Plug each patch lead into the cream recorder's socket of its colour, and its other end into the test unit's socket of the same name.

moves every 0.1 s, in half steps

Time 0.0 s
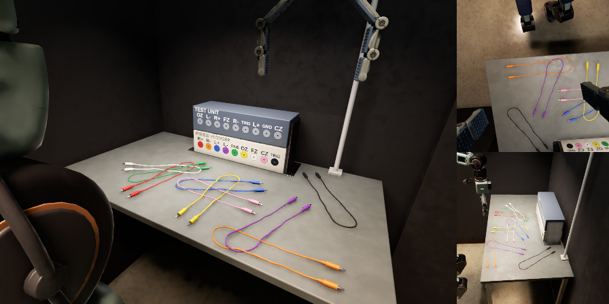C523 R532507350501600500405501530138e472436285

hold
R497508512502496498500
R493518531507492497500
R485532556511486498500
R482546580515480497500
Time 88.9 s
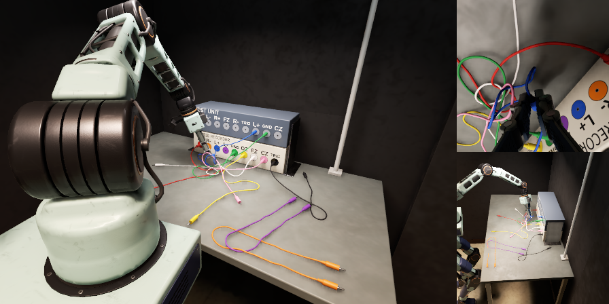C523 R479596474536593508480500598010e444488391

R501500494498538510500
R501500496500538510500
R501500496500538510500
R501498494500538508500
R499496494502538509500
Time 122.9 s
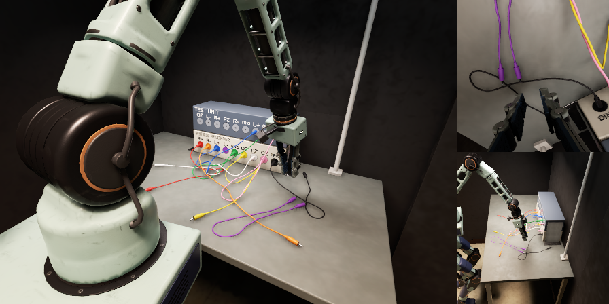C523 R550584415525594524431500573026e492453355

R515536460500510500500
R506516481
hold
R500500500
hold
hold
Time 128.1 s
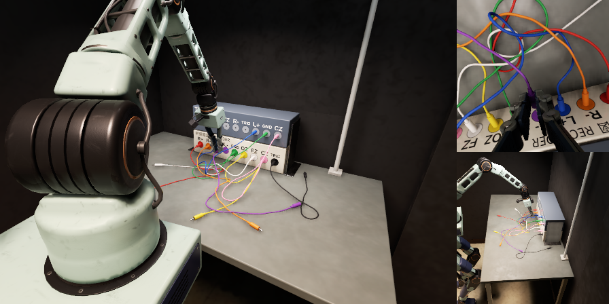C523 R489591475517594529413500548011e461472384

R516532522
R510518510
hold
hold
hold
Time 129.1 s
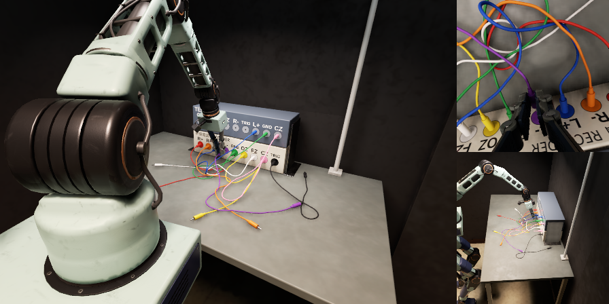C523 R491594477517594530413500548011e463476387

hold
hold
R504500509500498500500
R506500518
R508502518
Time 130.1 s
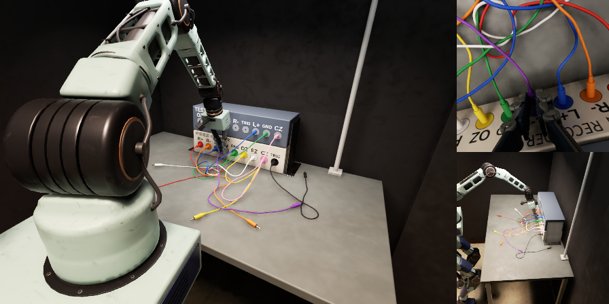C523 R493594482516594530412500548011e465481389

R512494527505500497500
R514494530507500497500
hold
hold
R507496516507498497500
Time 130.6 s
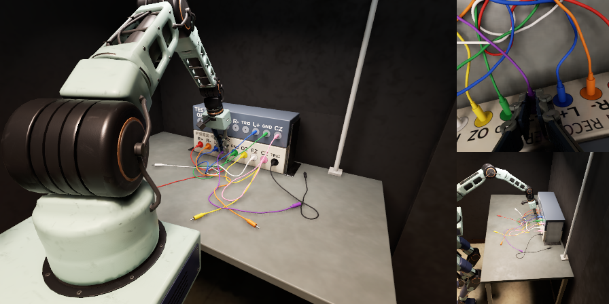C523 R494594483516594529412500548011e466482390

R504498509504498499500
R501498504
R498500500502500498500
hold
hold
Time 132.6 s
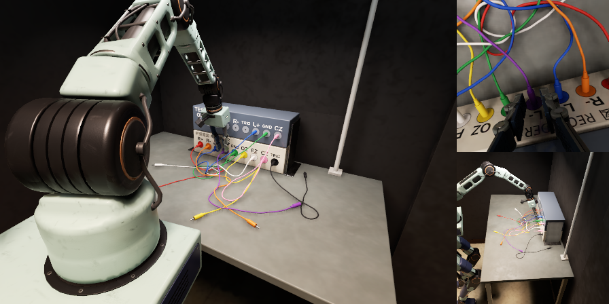C523 R492589482516594530412500547026e465479388

R475446494500472500500
R467456509500454500500
R464478523498438500500
R457496527498430502500
R447504517500426502500
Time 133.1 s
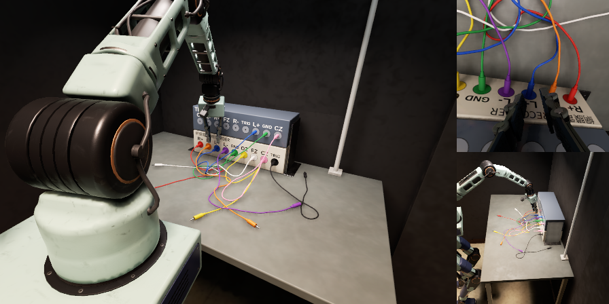C523 R482582486499594534400500497026e474474384

R436504504500424502500
R428506492500424502500
R423510485500426502500
R423510478500428500500
R416512473500426502500
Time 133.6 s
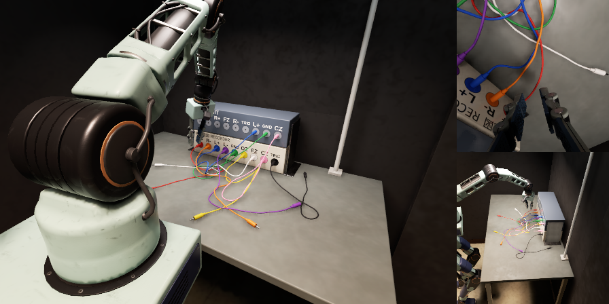C523 R462584482478594525426500432026e483479385

R414514470500426502500
R417514469500428502500
R413512468500428502500
R415514466500428502500
R423512470500434500500
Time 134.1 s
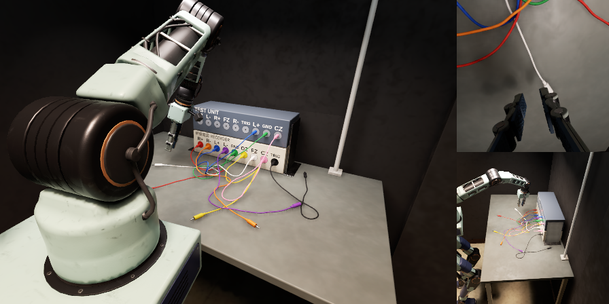C523 R439587473466594505486500401026e482487390

R436510475500446500500
R455506482500462500500
R474504490500478502500
hold
R498502500500498500500
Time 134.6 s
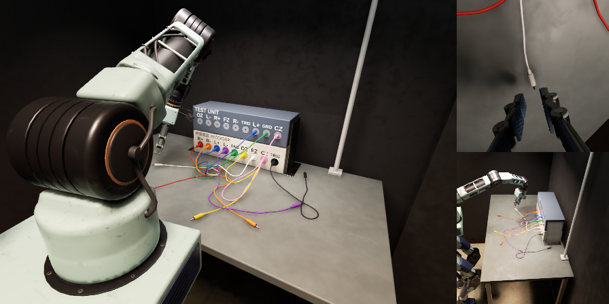C523 R430589470466594496511500401026e477492393

hold
hold
R500524498
R499548496500502500500
R499562496
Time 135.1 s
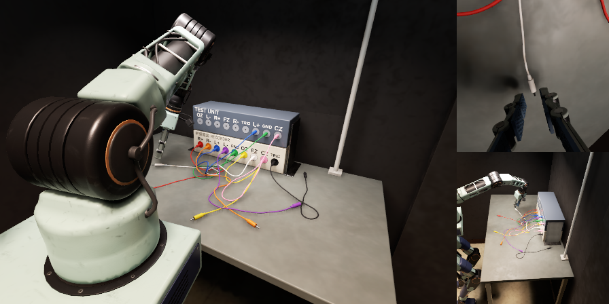C523 R430595469466594496511500401026e477495394

R499558496
R501546496
R500532498
R500514500
hold
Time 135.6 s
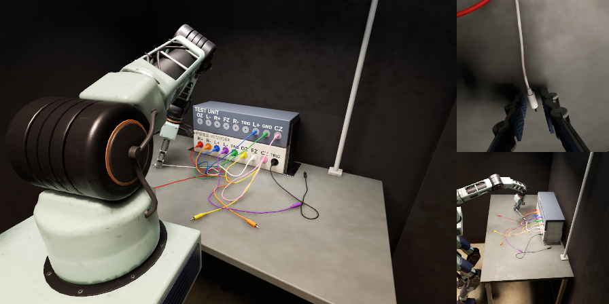C523 R430604469466594497510500401026e477500396

hold
R500506500498500500490
R500506500498500500490
R500506498500500500477
hold
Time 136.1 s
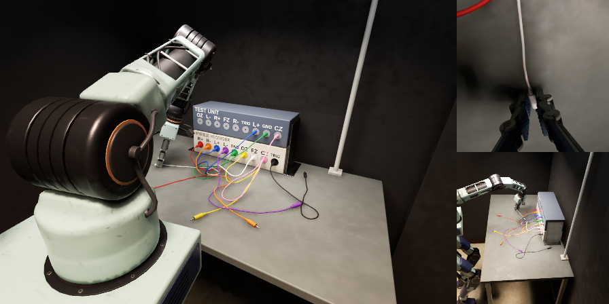C523 R430604469466594497510501401011e477500396

hold
hold
hold
hold
R504482499
R510458500498502500500
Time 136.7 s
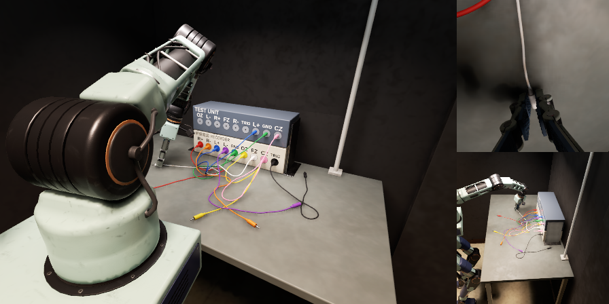C523 R430603469466594497510500401011e478499395

R520430502500504500500e516464485
R526416504500510500500e521454478
R537416508500532500500
R542430512498554502500
R546450515500568500500
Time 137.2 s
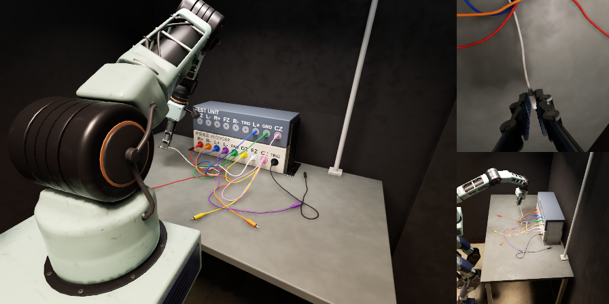C523 R438583471466594505487500401011e483485388

R546464515500574500500
R542470512500574500500
R546472513500576498500
R549472511500576498500
R554472508500576498500
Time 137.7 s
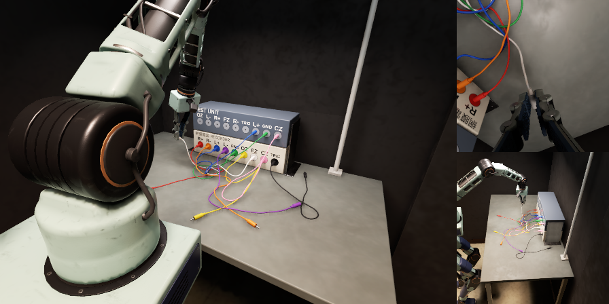C523 R451574474477594526425500434011e479469379

R561472504500574498500
R566470500500576500500
R572470498500574500500
R579472495498574498500
R586472491500576498500
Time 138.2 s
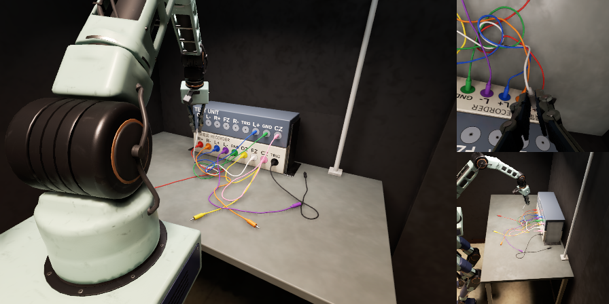C523 R470567474499594534400500498011e469460372

R585474488500574498500
R580484498500564500500
R567498511500548500500
R547512521498528498500
R523516524
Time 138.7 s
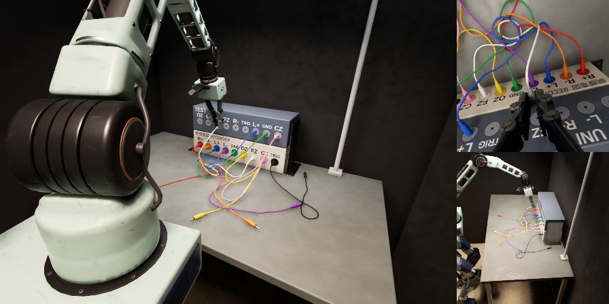C523 R489564475516594530412500547011e464462375

R509512516
R503506505502500500500
hold
R500500500
R502500502
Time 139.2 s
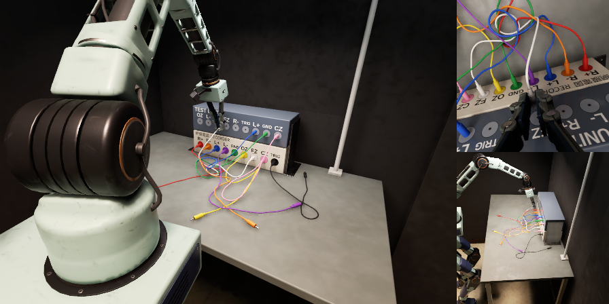C523 R490566477517594530412500548011e465464377

R505500505
R510498510
R511498515
R509500516
R507500516
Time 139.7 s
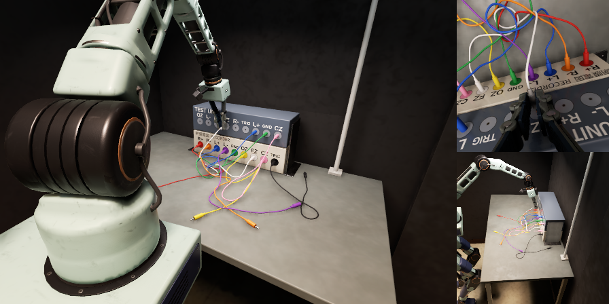C523 R492566480517594530412500548011e466466379

R507498516
R510496519504498499500
R513496523505498497500
R513494525505500497500
R514494528507500497500
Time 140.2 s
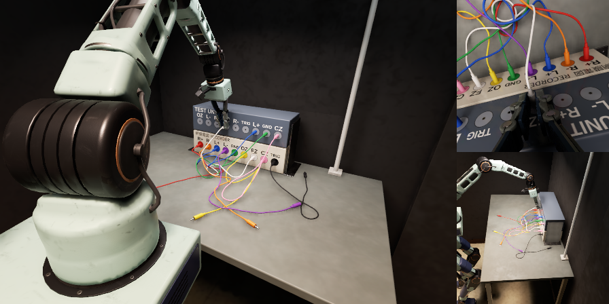C523 R494566483517594529412501548011e467470382

hold
hold
R507496514507500497500
R503498507504500499500
R500498502
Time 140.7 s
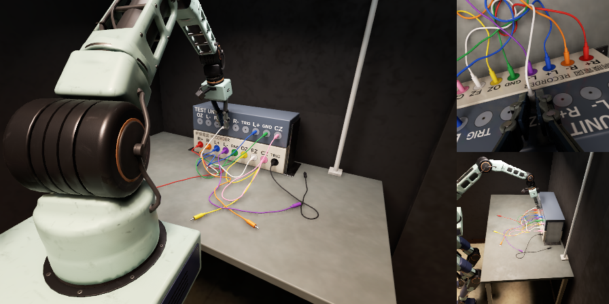C523 R494566483516594530412500548011e467469381

R498500498502500500500
R498500498500500500500
hold
hold
R498500498500500500515
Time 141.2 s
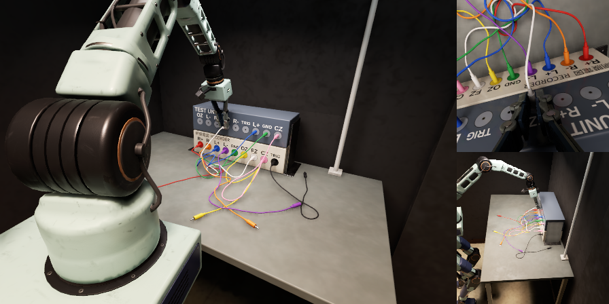C523 R494566483517594530412500548011e467469381

hold
hold
hold
hold
hold
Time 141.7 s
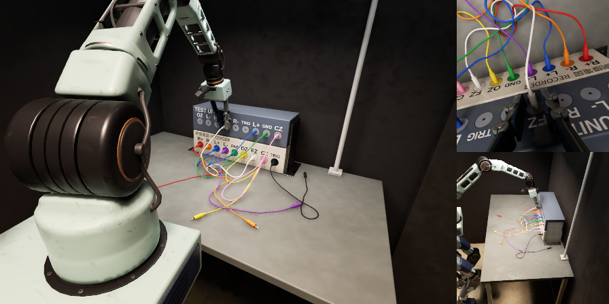C523 R494566483517594530412500548026e467468381

R499488496
R494470490
R483458478500490500500
R470458462500472500500
R457478453498454502500
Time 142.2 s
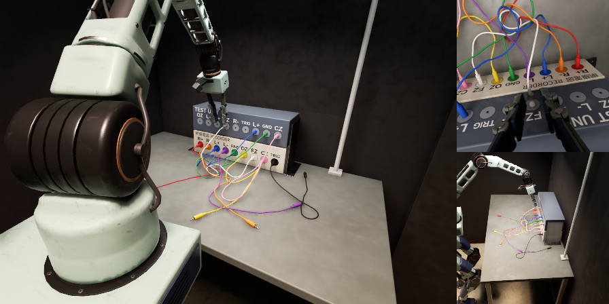C523 R489557476512594532406500535026e467461374

R450508450498438502500
R446530451500430502500
R446534449500426502500
R446532449498426502500
R444532448498424500500
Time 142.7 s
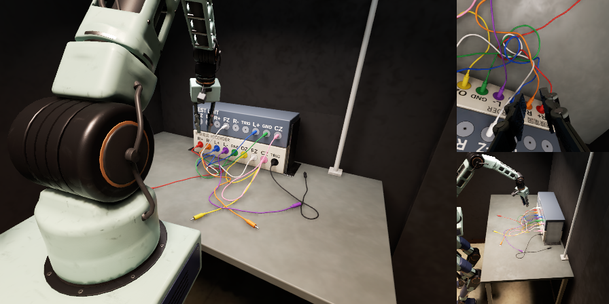C523 R474565462490594532405501469026e477454364

R444534448500424502500
R446532449500428502500
R446532449498426502500
R444532448498426502500
R446534449500426502500
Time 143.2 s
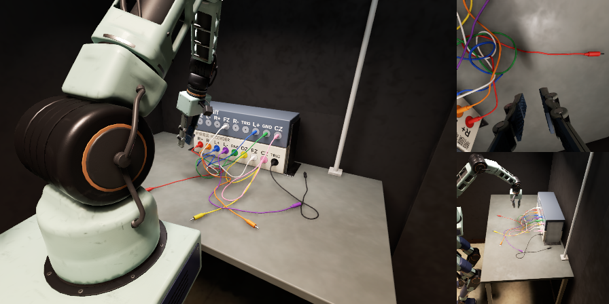C523 R459573448472594518447500415026e488457363

R446532447500426502500
R446532447498424502500
R446532447498424502500
R446532449500426500500
R444532446500426500500
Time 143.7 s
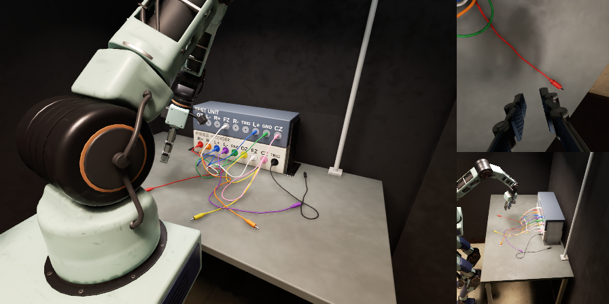C523 R444582434467594495516500401026e493465369

R450530450500430502500
R455528455500436502500
R463522463498446500500
R471516473498460500500
R483510484500478500500
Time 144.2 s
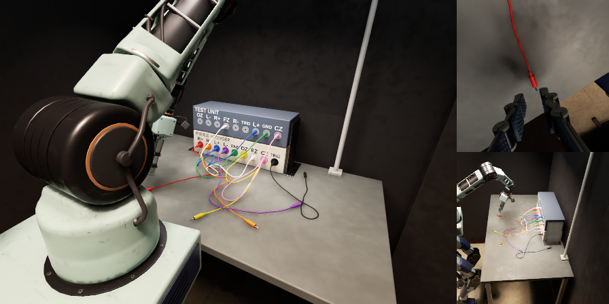C523 R434588424473594479561500421026e491472377

R495504493500492500500
hold
hold
R500500500
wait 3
R502500500
hold
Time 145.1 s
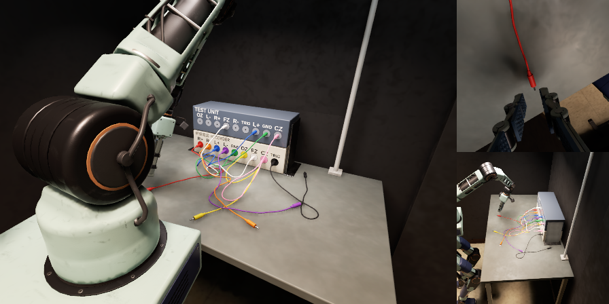C523 R434589423474594479562500422026e490472377

hold
hold
R497524495
R495550493
R497562493500498500500
R499560496
